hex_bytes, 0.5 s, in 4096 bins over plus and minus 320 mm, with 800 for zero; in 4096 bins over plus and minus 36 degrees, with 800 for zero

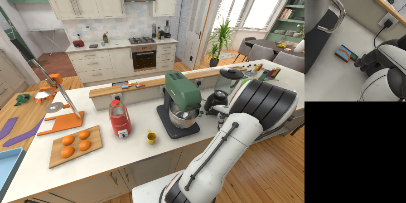R 466 692 558, 1 100 1, -12 -1 99, 136, tips 21 -16 175, 34 149 177, 9 149 178, -14 57 94, -30 55 85. Base. Head -17 41. Camera 742, 0 66 75, 100 0 0

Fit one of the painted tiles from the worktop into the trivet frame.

87989D7FF8156C44C8000800800800800800800800800800800800800800800800800800800800800
